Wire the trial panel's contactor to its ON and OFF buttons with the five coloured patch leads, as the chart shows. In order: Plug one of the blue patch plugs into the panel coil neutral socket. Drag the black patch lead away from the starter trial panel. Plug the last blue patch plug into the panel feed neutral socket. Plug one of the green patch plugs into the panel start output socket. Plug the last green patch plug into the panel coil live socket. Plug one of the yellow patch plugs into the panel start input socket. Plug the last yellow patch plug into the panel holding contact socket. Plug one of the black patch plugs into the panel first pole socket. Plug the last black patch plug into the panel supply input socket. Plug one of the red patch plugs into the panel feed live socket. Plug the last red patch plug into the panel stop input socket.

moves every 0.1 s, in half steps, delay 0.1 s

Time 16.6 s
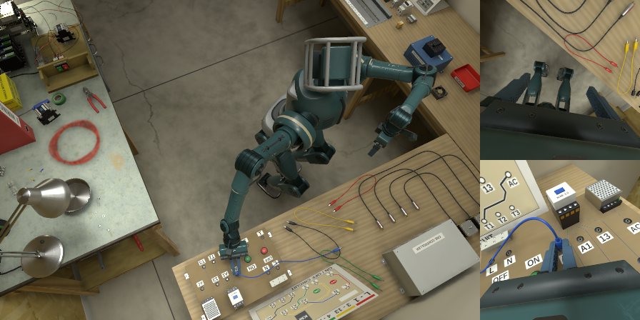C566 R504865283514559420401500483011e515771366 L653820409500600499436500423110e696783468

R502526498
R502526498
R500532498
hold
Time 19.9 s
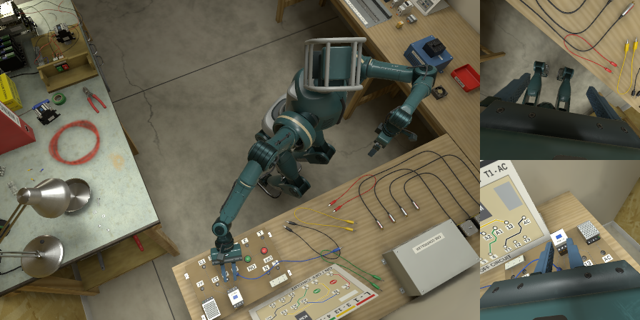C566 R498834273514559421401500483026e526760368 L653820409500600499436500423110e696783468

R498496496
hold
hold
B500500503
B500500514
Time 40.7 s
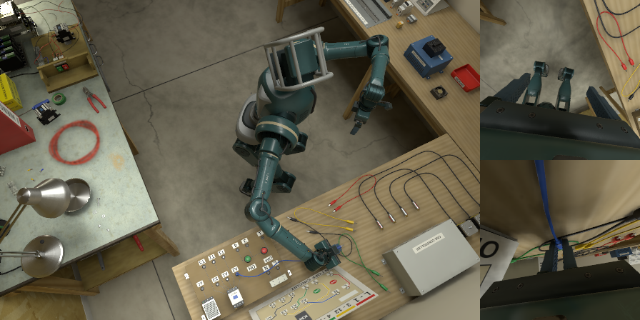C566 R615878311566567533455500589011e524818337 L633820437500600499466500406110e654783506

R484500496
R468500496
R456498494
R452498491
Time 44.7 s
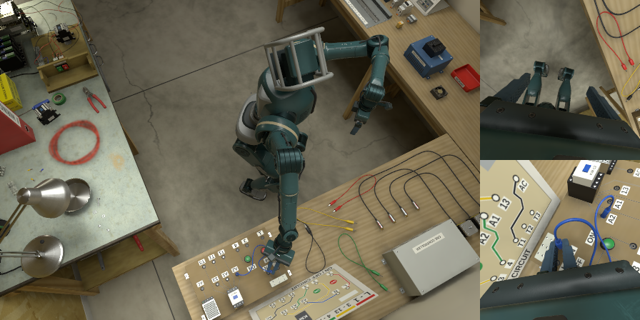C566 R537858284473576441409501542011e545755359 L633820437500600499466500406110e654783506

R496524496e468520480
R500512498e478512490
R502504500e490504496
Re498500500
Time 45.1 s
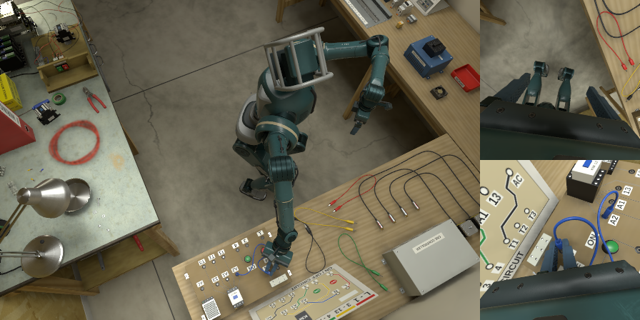C566 R537862283472575440409500542011e540758356 L633820437500600499466500406110e654783506

hold
hold
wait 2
Re488502500
R500500502
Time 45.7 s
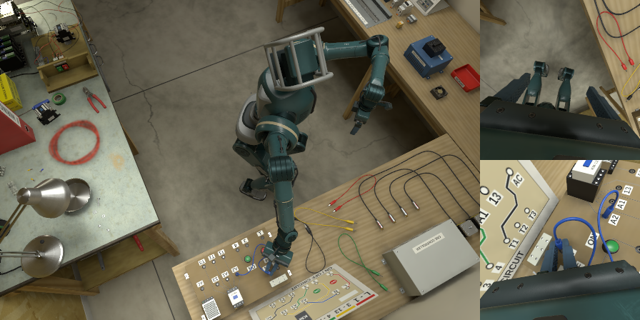C566 R537862283472575440409500542011e539758356 L633820437500600499466500406110e654783506

Re480502498
R502502502
R502506500
R500508500
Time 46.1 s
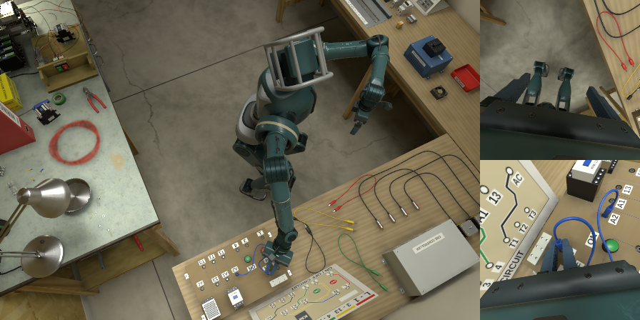C566 R537862284472575440409500542011e537758355 L633820437500600499465500406110e654783506

R500508500
R500506500
R500506500
R500508500
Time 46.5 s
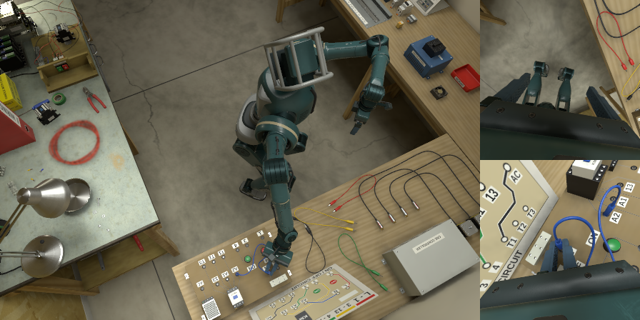C566 R537863284472575440409500542011e536759354 L633820437500600499466500406110e654783506

R500508500
R500508500
R500508500
R500506500
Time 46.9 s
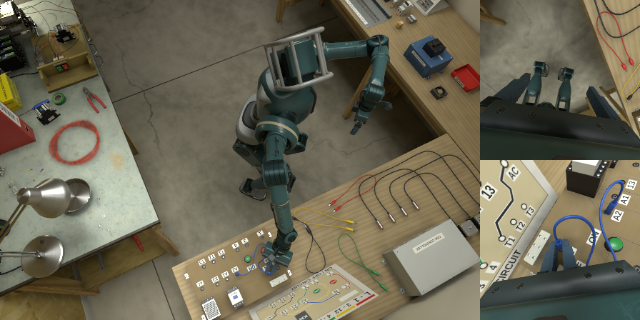C566 R537865284472574439409500542011e536761353 L633820437500600499466500406110e654783506

R500500500
hold
hold
hold
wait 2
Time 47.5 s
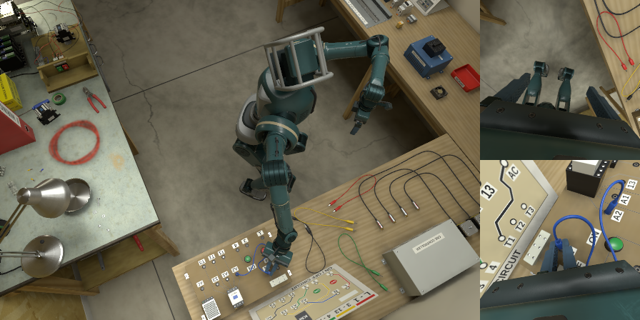C566 R537865284472575440409500542011e536761353 L633820437500600499466500406110e654783506

R500496500
R498494500
R496494494
R494498490
R494500492
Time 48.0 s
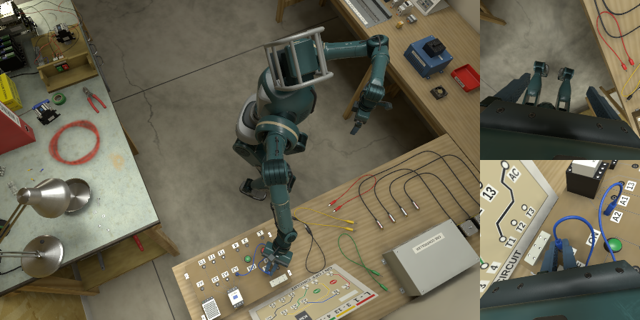C566 R537864283472575440409500542011e536760354 L633820437500600499466500406110e654783506

hold
R500502500
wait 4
R502502500
R502508500
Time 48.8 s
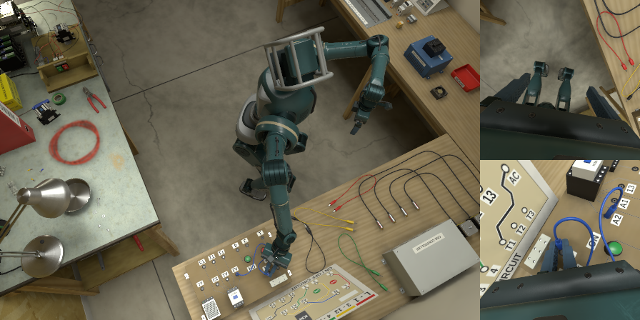C566 R536864282472574439409500542011e536760353 L633820437500600499466500406110e654783506

R502514500
R502518500
R502524500
hold
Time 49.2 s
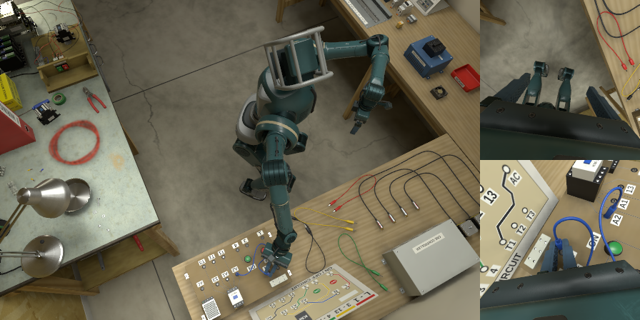C566 R536864282471573438409499542011e535761353 L633820437500600499465499406110e654783506

hold
hold
R500514500
R500506500
R500504500
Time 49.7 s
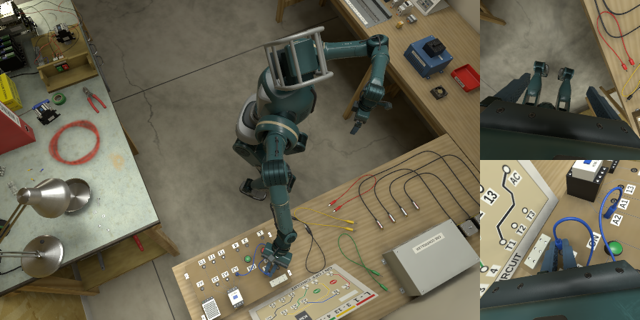C566 R536864282472574439409500542011e536761353 L633821437500600499466500406110e654783506

R502502500
hold
hold
R500498500
R500496502
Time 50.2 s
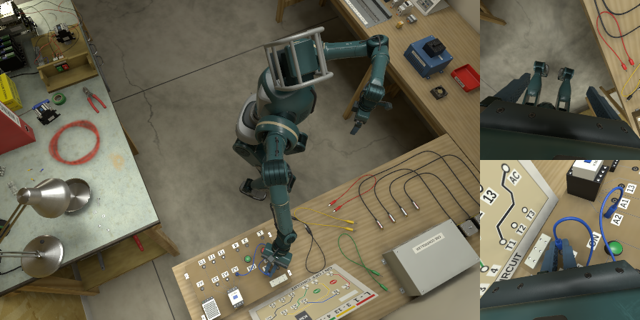C566 R536864282472575440409500542011e536760354 L633820437500600499466500406110e654783506

R504494504
R506496508
R504498506
hold
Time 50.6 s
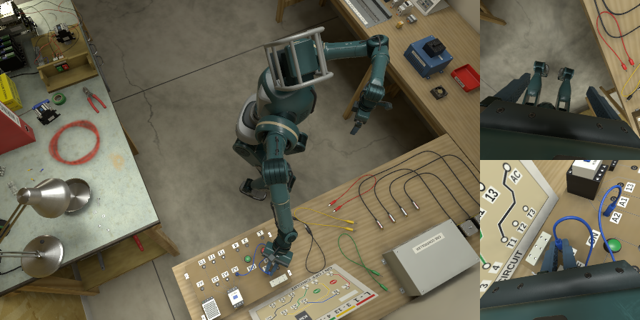C566 R537863283472575440409500542011e536760354 L633820437500600499466500406110e654783506

R500500500
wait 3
R498502500
R498506500
R500510500
R500510500
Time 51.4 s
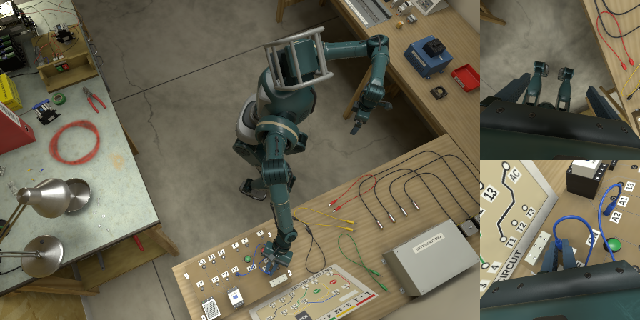C566 R537864284472575440409500542011e535760354 L633820437500600499466500406110e654783506

R500510500
R500508502
R500506502
hold
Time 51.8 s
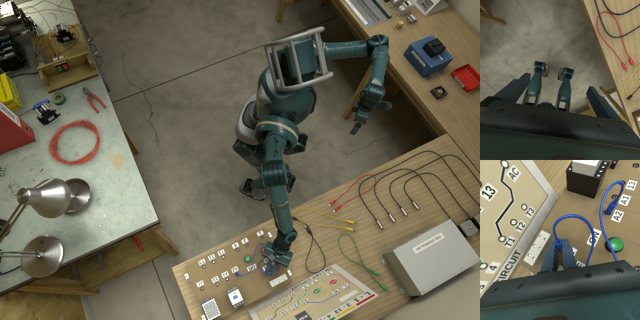C566 R537865283472574439409500542011e535761353 L633820437500600499466500406110e654783506

hold
R500516502
R500526502
R500536502
R500542502
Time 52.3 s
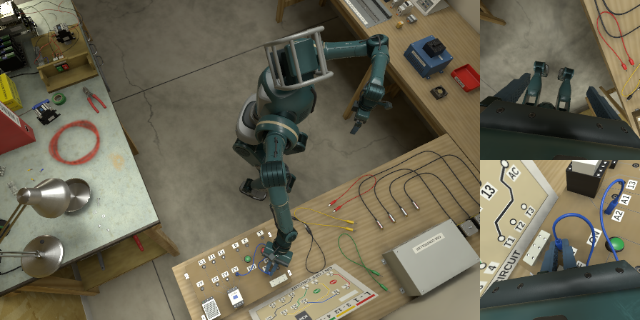C566 R537866283471572437409500542011e534763352 L633820437500600499466499406110e654783506

R500544502
hold
hold
R498524500
R498508498
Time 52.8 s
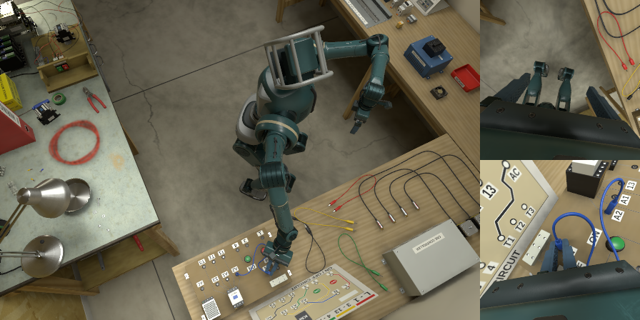C566 R537866284470571436409500542011e534763351 L633820437500600499466499406110e654783506

R498504498
R498502498
hold
hold
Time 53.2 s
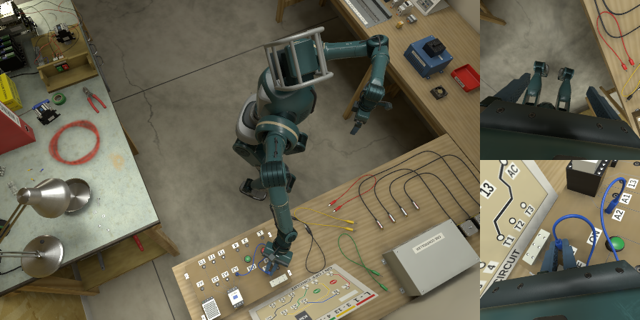C566 R537866284472574439409500542011e535762352 L633820437500600499466500406110e654783506

R498502500496500502500
R498502500490500504500
R500502502488500506500
R500502500490500506500
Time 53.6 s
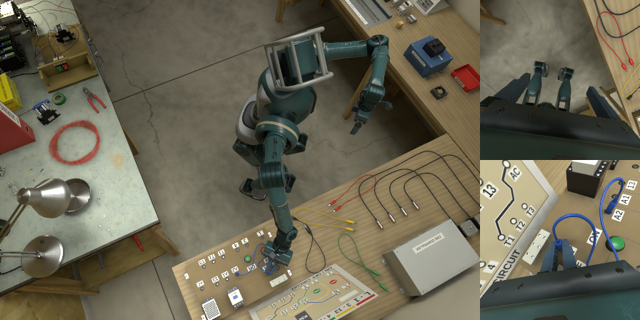C566 R537866284470569434409500541011e533763352 L633820437500600499466500406110e654783506

R500502500494500504500
hold
hold
R498512498
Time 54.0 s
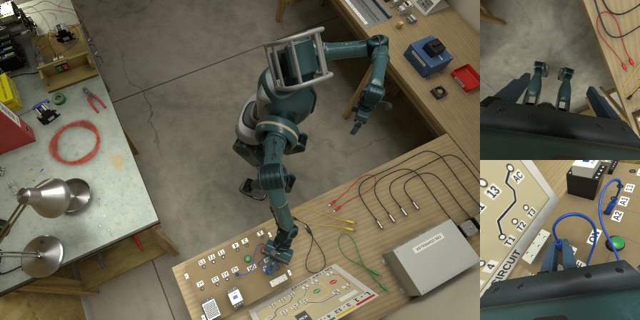C566 R537866284469567433409500541011e533764351 L633820437500600499466500406110e654783506

R498522498
R498528498
R498532498
R498534498502500498500
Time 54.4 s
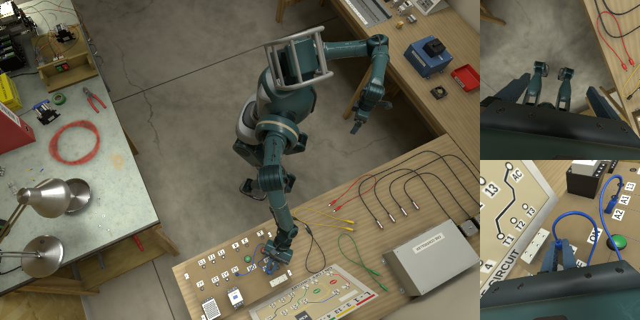C566 R537868284468566432409500542011e533766350 L633820437500600499466499406110e654783506

hold
hold
R498512500
R498502500e508490506
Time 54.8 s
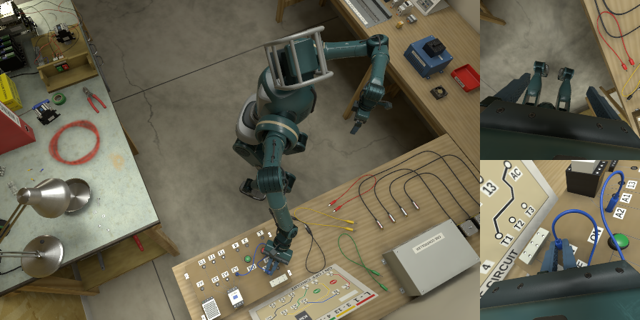C566 R537869284469565431409500542011e532767349 L633820437500600499466499406110e654783506

R500500500
hold
hold
hold
R500498500502500500500
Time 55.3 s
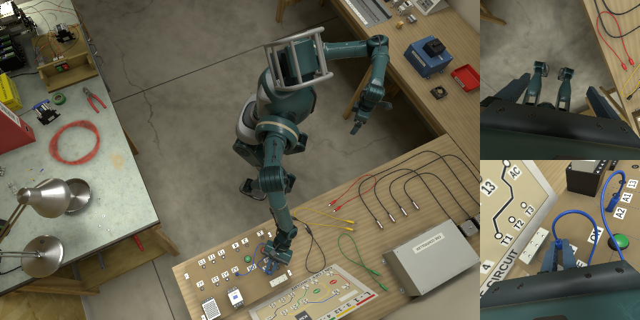C566 R537869284469567432409500542011e533766350 L633820436500600499466500406110e654783506

hold
hold
R500498500500500500515
hold
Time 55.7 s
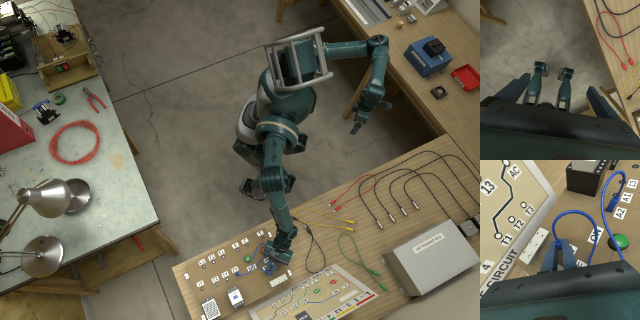C566 R537869284469567433409500542011e533765350 L633820436500600500466500406110e654783506

hold
hold
R500498502
R502488506
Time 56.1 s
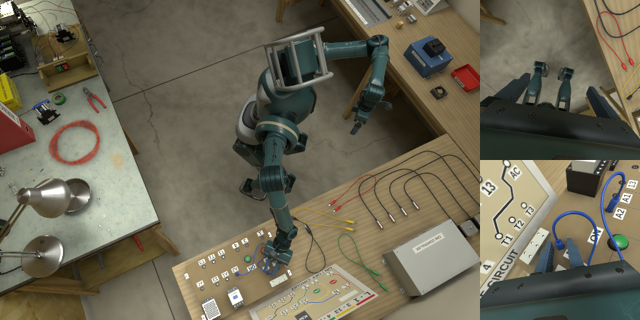C566 R537868284469567433409500542026e533765350 L633820436500600500466500406110e654783506

R506474514
R510448522e494460534
R514424530e465452550
R516406532e435456561
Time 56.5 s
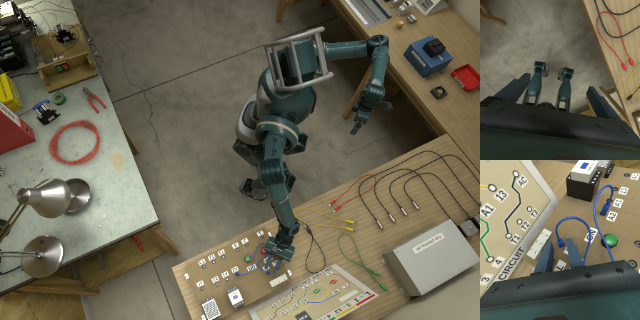C566 R539857289469567432409500541026e530757357 L633820436500600500466500406110e654783506

R514402530e419470561
R510412522e425486551
R506430514e440498537
R502454506e460504522
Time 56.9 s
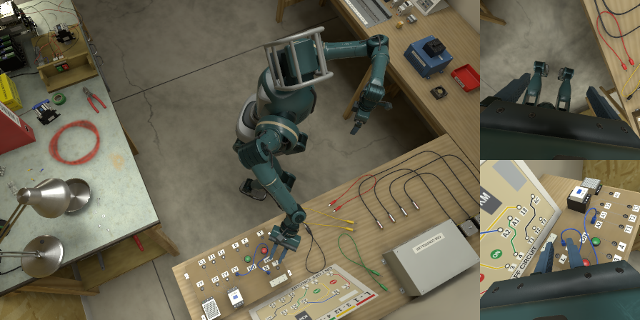C566 R542838294469567432409500542026e515753369 L633820437500600500466500406110e654783506

R502476502e478506508
R500492500e490504502
R500498500
hold
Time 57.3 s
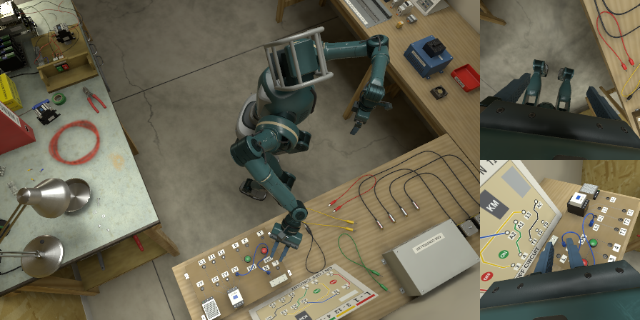C566 R542834294469567432409500542026e511754370 L633820437500600499466500406110e654783506

hold
B502502500
B508508500
B516516500
B523523500
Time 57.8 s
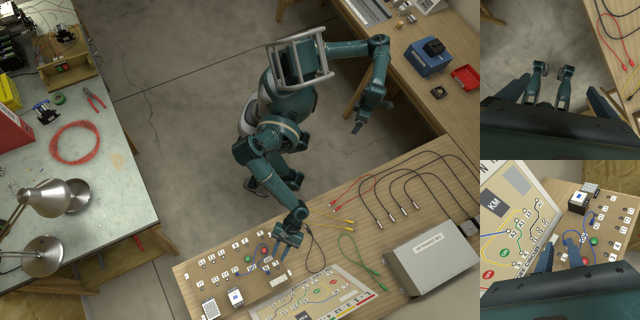C566 R544834295469567432409500542026e513754371 L635820438501600500465500406110e656783507

B527528500
B528530500
B528529500
B524524500
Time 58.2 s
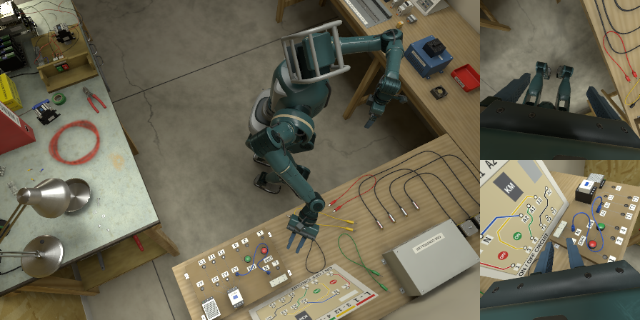C566 R560834303469567432409500542026e528754378 L651820445500600499466500406110e671783514

B518518500
B509510500
hold
hold
